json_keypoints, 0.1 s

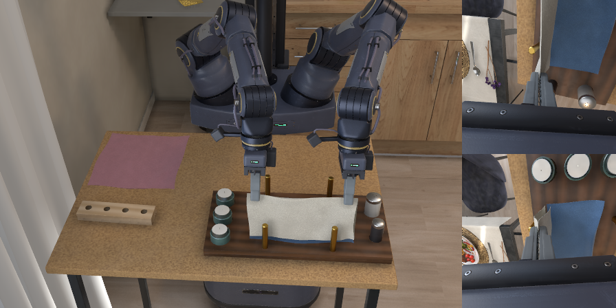R 660 10 158, 26 -1 -97, -97 0 -26, 2. L 662 221 158, 26 0 -97, -97 0 -26, 2. Base. Camera 1628 68 1026, -79 -9 -61, -9 100 -3
{"right": {"points": [628.8, 10.4, 273.8, 670.3, 9.6, 160.7, 649.0, 9.6, 155.0]}, "left": {"points": [630.6, 221.0, 274.1, 651.0, 220.8, 155.3, 672.2, 220.7, 161.0]}, "base": [0.0, 0.0, 0.000]}

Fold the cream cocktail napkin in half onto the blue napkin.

{"right": {"points": [628.1, 9.3, 273.9, 669.6, 8.5, 160.8, 648.7, 8.5, 155.2]}, "left": {"points": [630.9, 219.9, 275.0, 651.9, 219.7, 156.4, 672.1, 219.6, 161.8]}, "base": [0.0, -0.1, 0.000]}
